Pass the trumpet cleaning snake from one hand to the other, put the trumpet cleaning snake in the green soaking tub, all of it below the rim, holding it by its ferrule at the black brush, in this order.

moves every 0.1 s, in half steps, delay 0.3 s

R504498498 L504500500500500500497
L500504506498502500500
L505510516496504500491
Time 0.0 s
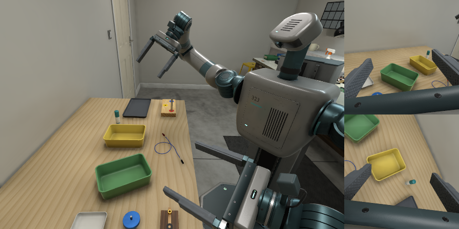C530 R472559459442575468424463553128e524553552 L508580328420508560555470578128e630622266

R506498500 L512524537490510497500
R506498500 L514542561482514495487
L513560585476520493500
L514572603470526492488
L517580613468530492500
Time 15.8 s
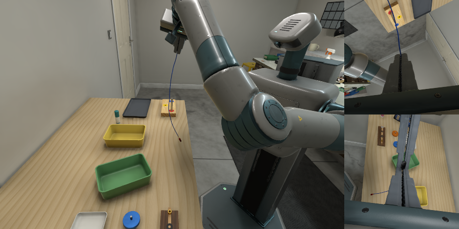C530 R506529434471574439404474514002e537523546 L505532432495561579404474514002e544547326

hold
hold
hold
hold
hold
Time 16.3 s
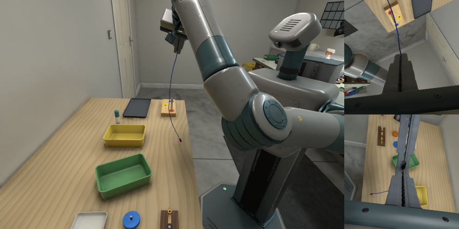C530 R506529434471574439404474514002e537523546 L505532432495561579404474514002e544547326

hold
L504498498500500500528
hold
hold
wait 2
R502496498 L502500496500500502500
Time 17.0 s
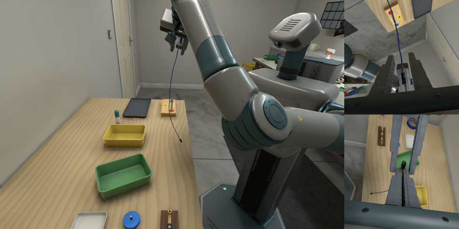C530 R506529434471574439404474514002e537523546 L505532432495561579404474514030e544547326

R502494496 L503500490498500504500
R500490494 L501502480496500506500
R497484490498498502500 L502502470496500508500
R489478481 L503504458493500512500
R482472475498496502500 L503508448493502516500
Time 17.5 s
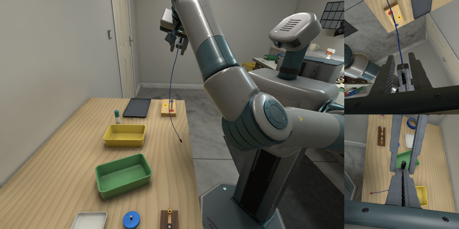C530 R506529434471574439404474514002e537523546 L505532431495561579405474514030e544547325

R474468464498496500500 L504512442491502517500
R467466454496494500500 L508516436491502517500
R456464441496494502500 L510520436489500517500
R448464433496494502500 L514524437489500517500
R439464422496494502500 L518526439489502517500
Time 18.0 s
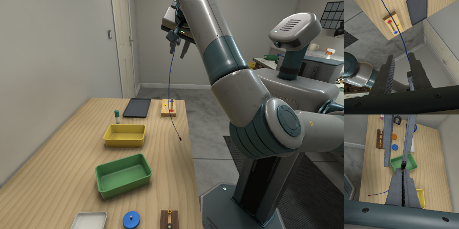C530 R503524430472573438404474513002e537518543 L504534423490564576407466516030e546547319

R433466416496494502500 L522528439489502517500e519526455
R426468407494494502500 L524532439489502517500
R424472403 L526534441491502517500
R422476401494496502500 L532538442491502517500
R422482401494494504500 L534540442491502517500
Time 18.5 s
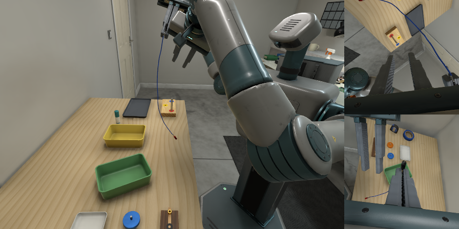C530 R491517415475572435404475508002e532506531 L507539409481568571413455520030e552550307

R424488405 L537544444489502517500
R425492409496494502500 L539546446489502517500
R433496416496494502500 L541544452489502517500
R441496424494494502500 L539542456489502517500
R448498435494496502500 L532534464489502515500
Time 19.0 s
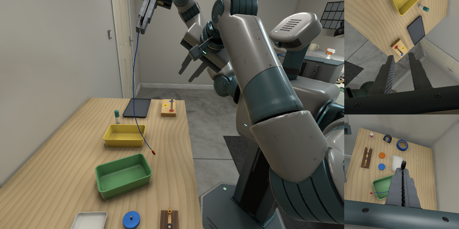C530 R473513394478570432404474505002e522496513 L513548397473570566420446524030e558557295

R457498445494496502500 L526528474491502515500
R467498456496496502500 L517516483491502513500
R476498466496496502500 L511510489493500512500
R483498475 L506504494496500508500
R491498483498496500500
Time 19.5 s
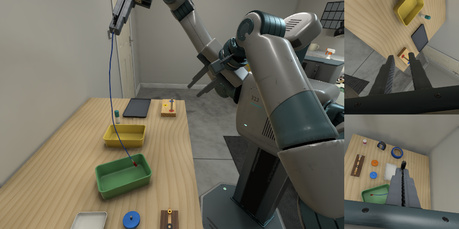C530 R460512378480568429403474502002e512493497 L519556388464571561427438530030e566562286

L504498500498500502500
R500498496
R502498498
hold
hold
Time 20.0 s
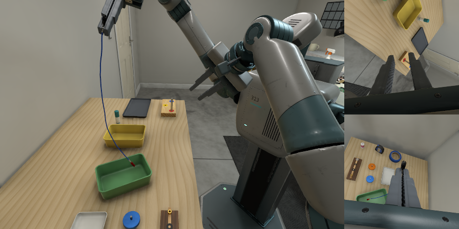C530 R455512373482567428404474499002e508494492 L520558386460570559431435532030e568563284

hold
hold
hold
hold
hold
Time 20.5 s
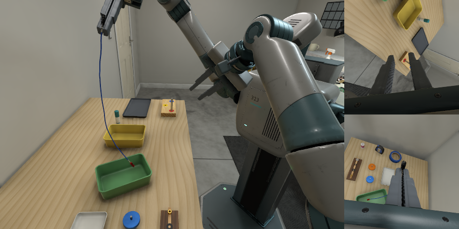C530 R455512373482566427403474499002e508494492 L520558387460571558431435532030e567562284

hold
hold
hold
R504504500500502500500
R504510500498504496500
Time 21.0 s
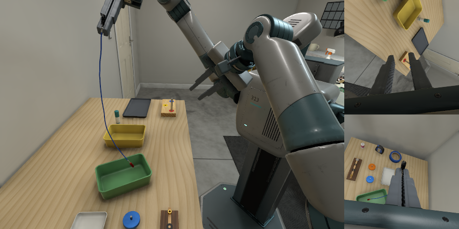C530 R455512373482567427403474499002e508494492 L520557387460571558431435532030e567562284

R504524500499508490500
R504536498497512484500
R506550492497518478500
R507556484496522474500e486508493
R510560473496526470500e481508481
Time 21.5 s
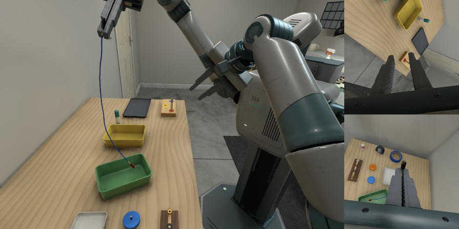C530 R455515373483567428403477502002e508494493 L520557387460571558431435532030e567562284

R510562461496528466500e470514474
R513566455496530464500e460520469
R513568455496530464500e464518468 Le494512506
R514570465496530464500e469518476
R517572481496530466500e473522488
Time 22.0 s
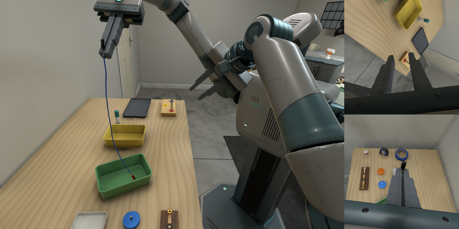C530 R456528368485568429402499520002e506495491 L520557387460571558431435532030e567562284

R518574501496532466500e478522505
R519578519496532466500
R522580537496532464500
R523584548498530464500
R529584556498530464500
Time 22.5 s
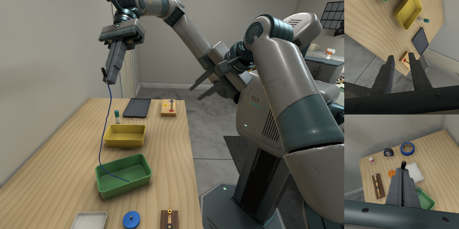C530 R458544363487570430413525542002e501498488 L520557386460571558431435532030e567563285

R533588556500532466500
R539588552500532466500
R545588545500532466500
R548590533500532466500
R549592523500532466500
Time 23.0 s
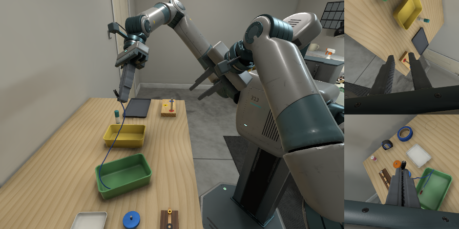C530 R463562373489572431435547559002e503500497 L520558387460571558431435532030e567563285

R545594513500532466500
R538594506500532466500
R526596502500534466500
R512596501500534466500
R494596498500534468500
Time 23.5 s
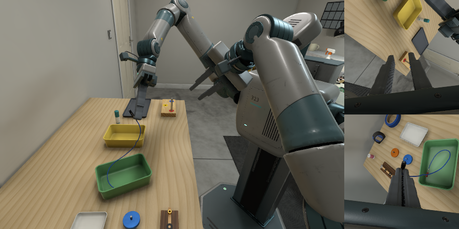C530 R472582379492574433465561571002e507497498 L520557387460571558431435532030e567563284

R478594497502534468500
R462598496502534468500
R452600491502534468500
R445608487500534468500
R439614482500534470500
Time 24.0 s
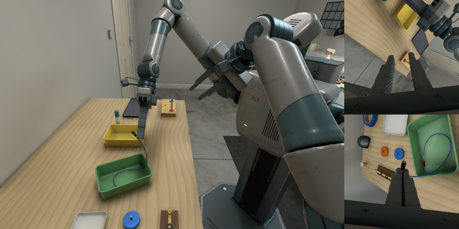C530 R472603379494576435500565576003e500498487 L520557387460571558431435532030e567563285

R439618476502534472500
R442616470502532474500
R450606467501528478500
R458592467501524482500
R468570474499516488500
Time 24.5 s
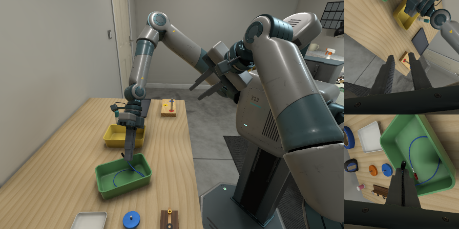C530 R459628375496578437534560573003e484514477 L520558387460571558431435532030e567563285

R479548481500510492500
R491524489498506496500
hold
R502500498
hold
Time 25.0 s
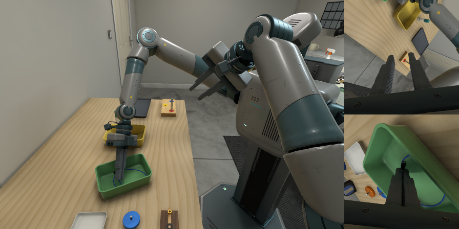C530 R451645370497579438550554567003e474529467 L520558387460571558431435532030e567563285

hold
hold
hold
R502496500
hold
hold
hold
R502498498502500500513
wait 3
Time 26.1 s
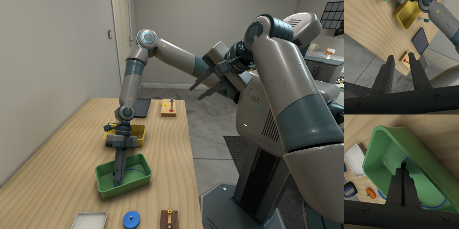C530 R450646369497578438551554566003e473531467 L520557387460571558431435532030e567563285

R504496502
R504488506
R503478512
R505458524
R506440538500500500503
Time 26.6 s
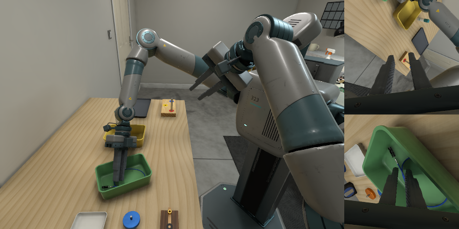C530 R450646369497579439551554567016e473530466 L520558387460571558431435532030e567563285

R507422551
R507412557500500500517e536458572
R508404563e543456579
R506400566500500500511e549458581
R506404562
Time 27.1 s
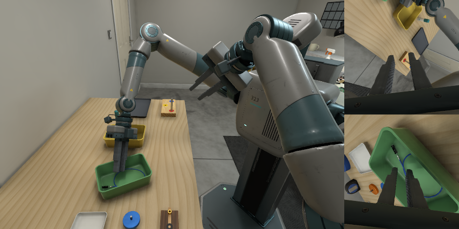C530 R451636375497579438551554566019e478523473 L520558387460571558431435532030e567563285

R507416557500500500504
R508438541
R504458528
R503478514 L502500498
hold
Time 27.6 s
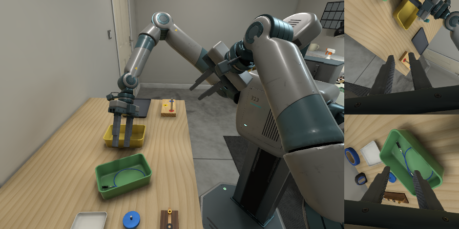C530 R451616389496578438551555566050e489513491 L520557387460571558431435532030e567563285

R504496500
hold
hold
hold
hold
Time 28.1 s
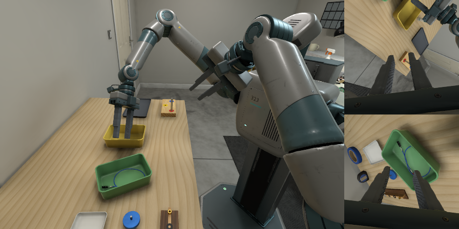C530 R452611392497579438552554566050e492510495 L520558386460571558431435532030e567563284

hold
hold
hold
hold
hold
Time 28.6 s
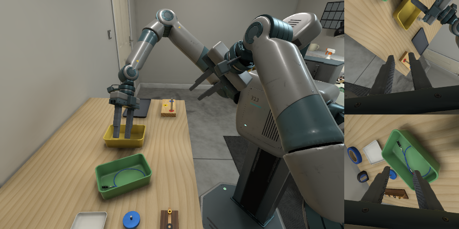C530 R452611392497579438551554566050e493510494 L520558386460571558431435532030e567563284

hold
hold
hold
hold
hold
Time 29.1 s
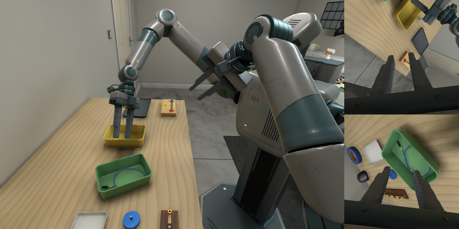C530 R452611392497579438551554566050e493510494 L520558386460571558431435532030e567563284

done
